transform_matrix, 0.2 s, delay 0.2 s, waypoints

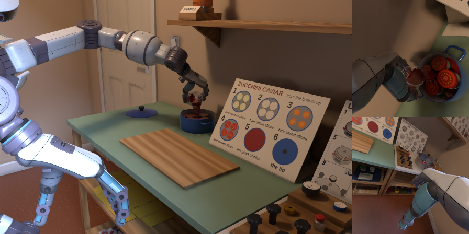R 491 -490 186, 0 0 -100, 100 0 0, 119, tips 21 -14 152, 30 130 154, 6 130 155. L 868 479 132, -9 42 -90, -98 -21 0, 58, tips 22 -16 153, 30 -94 154, 6 -96 155. Base. Camera 608 -1015 543, 11 94 -32, 99 -12 0
right matrix: 0.000 1.000 0.000 0.491 1.000 0.000 -0.001 -0.490 -0.001 0.000 -1.000 0.186; gripper: 0.119; thumb: 0.021 -0.014 0.152; index: 0.030 0.130 0.154; middle: 0.006 0.130 0.155
left matrix: 0.188 -0.978 -0.087 0.868 -0.882 -0.207 0.424 0.479 -0.432 -0.003 -0.902 0.132; gripper: 0.058; thumb: 0.022 -0.016 0.153; index: 0.030 -0.094 0.154; middle: 0.006 -0.096 0.155
base: 0.000 0.000 0.000

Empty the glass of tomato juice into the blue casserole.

right matrix: 0.000 1.000 0.001 0.491 1.000 0.000 0.000 -0.491 0.000 0.001 -1.000 0.186
left matrix: 0.164 -0.979 -0.121 0.869 -0.786 -0.204 0.584 0.471 -0.596 -0.001 -0.803 0.138; gripper: 0.043; thumb: 0.023 -0.042 0.149; index: 0.030 -0.078 0.152; middle: 0.006 -0.087 0.152
